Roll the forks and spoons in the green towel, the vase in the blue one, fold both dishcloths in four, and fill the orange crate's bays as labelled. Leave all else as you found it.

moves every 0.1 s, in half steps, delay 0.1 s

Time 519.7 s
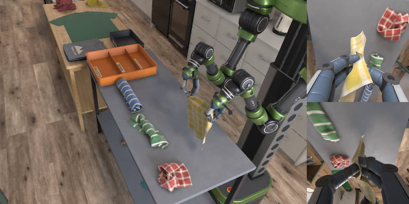C540 R561706500505593463594509534000t500497641i512504644m488506644e622722558 L581706457484598507413489452000t500502640i512495644m488495645e659721469

R531530514503498497500 L533532515
R527532512503498497500 L526532511502500496500
R516532507 L516532507
R505532504503498499500 L506532501502500496500
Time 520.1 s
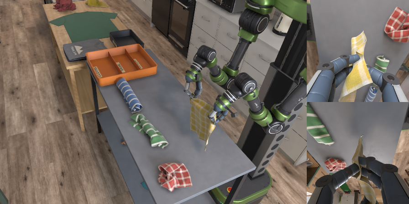C540 R566712502506593465594507535000t500497641i512504644m488506644e628724562 L587712460486599509413492452000t500502640i512495644m488495645e666723470

R494532499503498497500 L497534497
R489532495 L488532492502500496500
R484532493502500496500 L484532491
R482532492502500496500 L481532489503500497500
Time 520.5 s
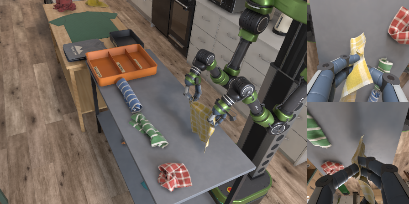C540 R566718502508594466593505536000t500497641i512504644m488506644e630724563 L586718460488599509412494452000t500502640i512495644m488495645e669724471

R478532490502498496500 L479532488
R474532489 L475532487503500497500
R469532486503498497500 L470532484
R466532487 L468532484502500496500
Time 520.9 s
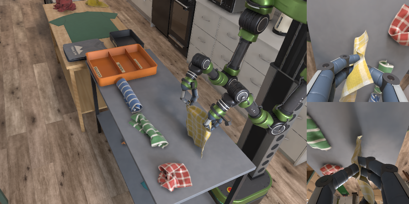C540 R562723500511594467593503537000t500497641i512504644m488506644e630724563 L582723458490599511412497453000t500502640i512495644m488495645e669724470

R464532486502500496500 L466532483
R467530485502500496500 L469532482502500496500
R467530485 L469530482
R467530485501498498500 L469530482503500499500
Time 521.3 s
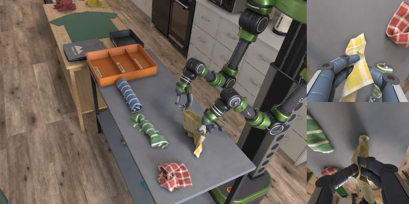C540 R556729498513594468593500537000t500497641i512504644m488506644e626723561 L576729455493599512412499453000t500502640i512495644m488495645e666723469

R467528485 L468528484
R467528485 L468528484
R467526485502500501500 L468526484500500500500
R469524486 L470526484
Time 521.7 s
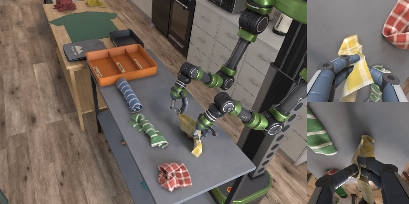C540 R550734495514594469592498538000t500497641i512504644m488506644e623722559 L570734452494599513412501453000t500502640i512495644m488495645e662722468

R469524486 L471526483
R469524486 L471526483
R467524485 L470526484
R468526488 L470526484
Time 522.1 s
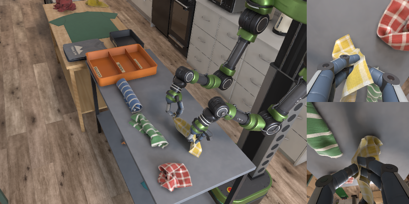C540 R544739492514594469592498538000t500497641i512504644m488506644e619721557 L564739449495599512412501453000t500502640i512495644m488495645e659721467

R468526488 L470524484
R470522489 L472524483
R480516491 L482516487
hold
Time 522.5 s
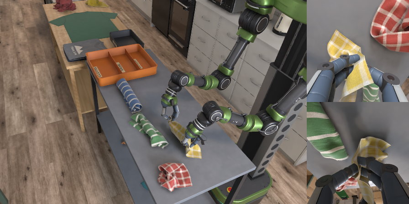C540 R538743489515594469592498538000t500497641i512504644m488506644e616719556 L558743446495599512412501453000t500502640i512495644m488495645e656719465

L499502497
hold
hold
hold
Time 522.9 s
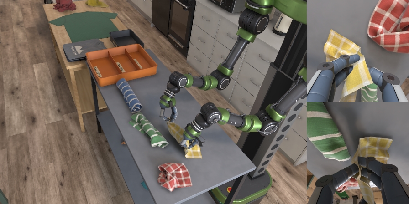C540 R537744488514594469592498538000t500497641i512504644m488506644e615719555 L557744446494599512412501453000t500502640i512495644m488495645e655719465

R512500503500504509500 L511502500496498509500
R524502506498506519500 L519502502493498516500
R534504507498508525500 L524504504490496522500
R536504507497508527500 L528504506489496524500
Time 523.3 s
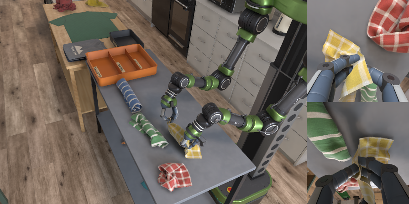C540 R538745489509594469593503536000t500497641i512504644m488506644e619720556 L557745446490599510412496453000t500502640i512495644m488495645e658720466

R534504507498508525500 L526506505489496524500
R532506506498508525500 L524508504489496524500
R530508507496508524500 L523510503489496524500
R532512508492508523500i500484491 L524512504490496522500
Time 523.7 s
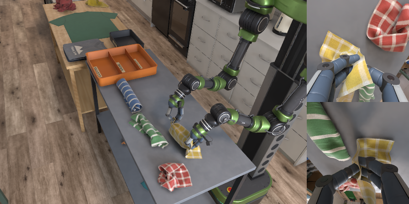C540 R543746490493594467593518531000t500497641i512504644m488506644e630724562 L561746446476597503415481451000t500502640i512495644m488495645e670724469

R532514508491508520500 L526512505492494523500
R532514508491508520500 L526514505493494521500
R532514508491508520500 L526516505493494521500
R532516508489508519500 L526516505491496520500
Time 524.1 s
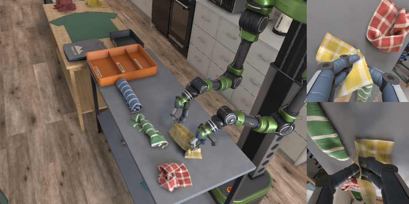C540 R548748491479591463591532525000t500498641i512504644m488506644e640726569 L565748447463593497420467450000t500501640i512495644m488495645e682726472

R529518509490508517500 L524516504491494520500
R527518508490508517500 L524516506491494520500
R525518507493506516500 L522518505492496518500
R525520507493506516500 L520520504492498518500
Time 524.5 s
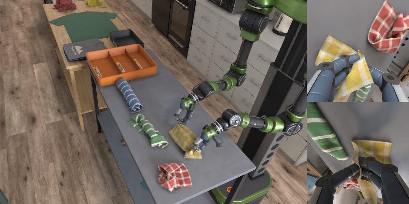C540 R553751492467585459588543519000t500498641i512504644m488506644e649727576 L569751447452587491427455449000t500501640i512495644m488495645e692727473

R524520506493506516500 L518520504493498516500
R522520505493504516500 L518520504493498516500
R520520504494504515500 L518520504493496516500
R520520504493504515500 L520522504493498515500
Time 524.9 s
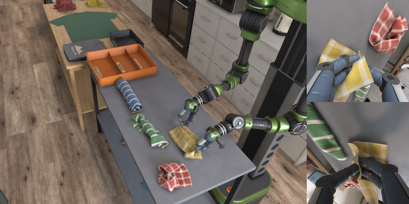C540 R557754493457579457584553513000t500498640i512504644m488506644e654726582 L572754448444581486433445450000t500501640i512495644m488495645e701726474

R520522504493504515500 L517520505493498515500
R520520504493504515500 L515520505494498513500
R517520505495502511500 L514520504495498511500
R514518504494502508500 L512520503496500509500
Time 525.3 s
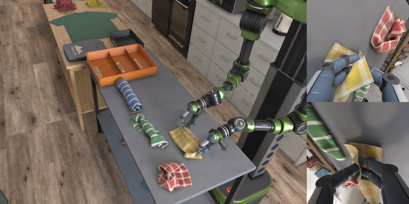C540 R560758493449574455579560509000t500498640i512504644m488506644e657725587 L575758449437576482439437452000t500501640i512495644m488495645e707725475

R512518503495502506500 L512518503497500507500
R512520503498502505500 L510520502497500507500
R512518503498502505500 L510518502
R509518504498502505500 L508518501498500505500
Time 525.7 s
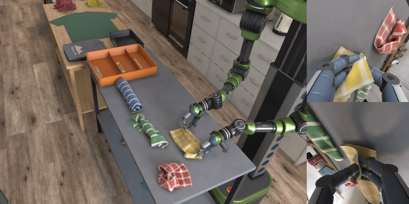C540 R562762493446570454577564507000t500498640i512504644m488506644e658725589 L576762449433572480442433453000t500501640i512495644m488495645e709725475

R505512502
L504504502
R502500501
hold
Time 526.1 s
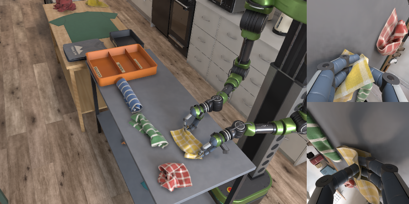C540 R563764494444568454575566506000t500498640i512504644m488506644e658725590 L577764449432570479444432454000t500501640i512495644m488495645e710725475

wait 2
R499498502t500516490i500486492m500483491 L501498498t500484491i500516492m500517491
R497496501t500505498i500495497m500493497 L499496497t500495498i500506497m500507496
R496494500t500492503i500506501m500505501 L497494497t500509504i500495501m500495501
R496492500t500486505i500510502m500509502 L497492497t500514505i500492502m500491502
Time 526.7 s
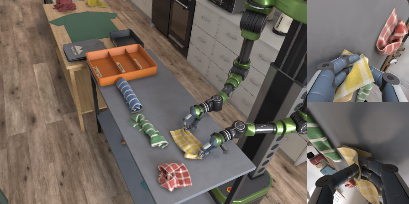C540 R563764494444568453575566506000t500498641i512505644m488506645e658725589 L577764449432570479444432453000t500501640i512494645m488495645e710725475

R496492500t500481505i500514502m500513502 L497492497t500521506i500487502m500486502
R496494500t500488503i500509502m500508501 L496494498t500512503i500492501m500492501
R496494500t500491501i500509501m500508501 L496494498t500510501i500491500m500491500
R496494500t500496500i500505500 L497494497t500504500i500495500m500495500
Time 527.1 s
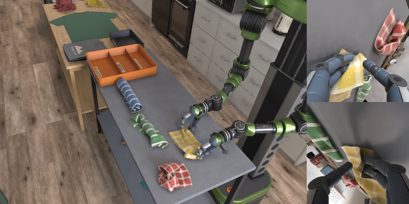C540 R561763494444568454575566506020t500480646i512517647m488517646e658725589 L576763448432570479444432453019t500519646i512483647m488483647e709725475

Rt500498500i500503500m500503500
hold
L502498501
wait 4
R502500501
hold
hold
hold
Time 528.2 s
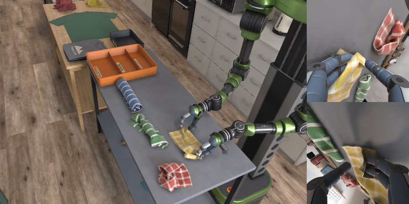C540 R561762494444568454575566505027t500478646i512521647m488521647e658725588 L576762448432570479444432454027t500522646i512479647m488479647e709725475

R509500509t500496500i500504500m500504500 L514498504t500504500i500496500m500496500
R518498514 L524498506
R526498520 L532498508
R528498521 L534498507
R527500523 L534498507
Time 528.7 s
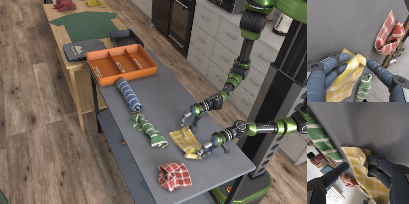C540 R563762495444568454575566506033t500474646i512524647m488524647e659724591 L579762448432570479444432453033t500526646i512476647m488475647e712724475

R525498522 L532498506
R522494521503500497500 L531496505501500498500
R517490516505498494500t500496500i500504500m500504500 L525492502503500493500t500503500i500496500m500497500
R508484512510496487500t500494500i500506500m500506500 L518482499505500485500t500506500i500494500m500494500
